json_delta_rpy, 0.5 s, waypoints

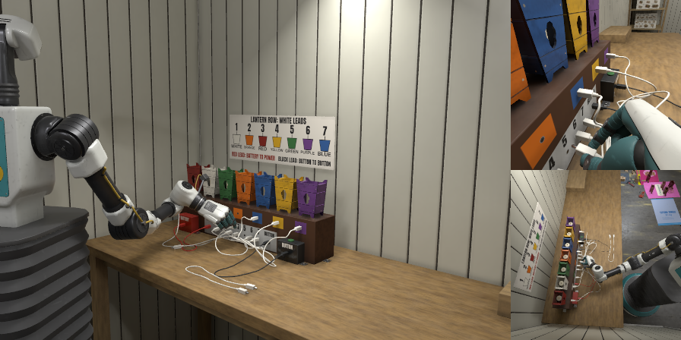R 552 -459 85, 52 -37 -77, -49 -87 9, 0, tips 19 36 125, 16 58 126, 6 45 62, -10 43 56, -22 42 51. Base. Camera -1029 -895 530, 97 21 -14, 21 -98 0

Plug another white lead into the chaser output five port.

{"arm": {"position": {"x": 1.1, "y": -16.9, "z": -34.4}, "rotation": {"roll": -0.4, "pitch": -0.2, "yaw": -0.5}, "thumb": {"thumb_x": 0.4, "thumb_y": 11.6, "thumb_z": -4.0}, "index": {"index_x": 1.6, "index_y": -11.4, "index_z": -4.0}, "middle": {"middle_x": 0.0, "middle_y": -0.3, "middle_z": 0.7}, "ring": {"ring_x": -0.2, "ring_y": 0.2, "ring_z": -0.4}, "little": {"little_x": 0.4, "little_y": 0.0, "little_z": 0.1}}}
